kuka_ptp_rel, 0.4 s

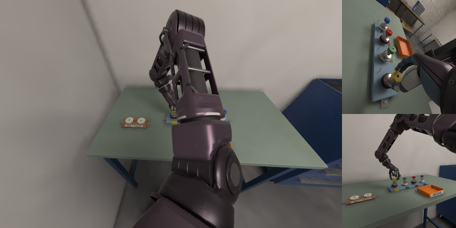R joints -41 135 -21 87 145 -76 170, 292 -481 936, 0 -1 -100, -98 20 0, 32, tips 13 17 105, 20 61 106, 5 61 105, -8 34 55, -17 33 50. Torso joints 648. Base. Head -61 46. Camera 90 -74 1370, 33 -61 -72, -88 -48 0

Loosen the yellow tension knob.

PTP_REL {A1 -0.24, A2 -0.06, A3 0.18, A4 -0.30, A5 0.18, A6 -0.25, A7 0.11}
